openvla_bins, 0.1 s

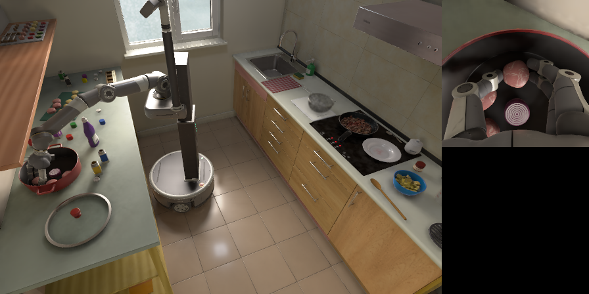R -998 176 1400, -34 84 43, -66 -54 53, 51, tips 0 -37 176, 30 31 177, 0 37 178, -30 100 173. Base. Camera 1122, 0 -73 -68

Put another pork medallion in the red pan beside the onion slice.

128 128 128 128 128 128 60 128 125 128 128 128 128 128 130 128 128 128 128 128 128 128
